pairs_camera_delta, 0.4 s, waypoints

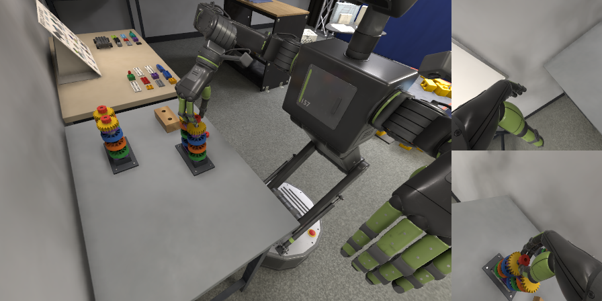R -84 -95 606, -7 70 71, -65 51 -56, 17, tips 15 30 124, 24 61 125, 6 62 125, -9 40 60, -20 39 54. L 203 104 278, -7 70 71, 84 -34 41, 96, tips 15 12 123, 21 -106 124, 4 -106 125, -13 -107 122, -28 -104 102. Base. Camera 565, 7 -70 -71

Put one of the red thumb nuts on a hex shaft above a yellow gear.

R: position x=-1 y=+4 z=+4 rotation rx=+0.1 ry=-0.4 rz=-0.5 grip=-15 thumb thumb_x=+1 thumb_y=+11 thumb_z=-3 index index_x=-1 index_y=-6 index_z=-2 middle middle_x=-1 middle_y=-6 middle_z=-3 ring ring_x=+0 ring_y=+0 ring_z=+0 little little_x=+1 little_y=+0 little_z=+0 | L: position x=+0 y=+0 z=+0 | base forward=+0 left=+0 turn_left=+0.0
